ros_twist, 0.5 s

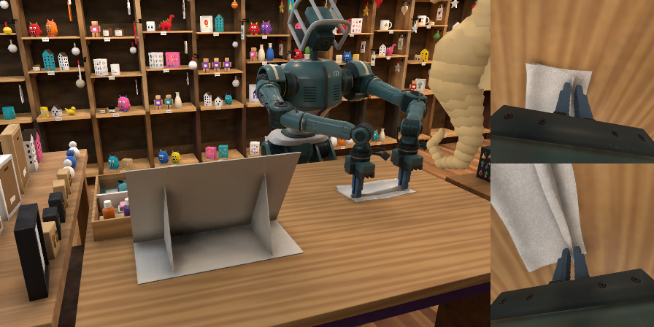R 582 -107 22, -1 -1 -100, 100 -2 -1, 8. L 574 91 22, 0 -1 -100, 100 -2 0, 9. Base. Camera 1626 -850 560, -90 30 -33, 32 95 -1

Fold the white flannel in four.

right_twist: {linear: {x: 0.005, y: 0.000, z: -0.001}, angular: {x: 0.00, y: 0.00, z: 0.00}}
right_gripper: {position: 0.017}
left_twist: {linear: {x: 0.005, y: 0.000, z: 0.000}, angular: {x: 0.00, y: 0.00, z: 0.00}}
left_gripper: {position: 0.017}
cmd_vel: {linear: {x: 0.000, y: 0.000}, angular: {z: 0.000}}
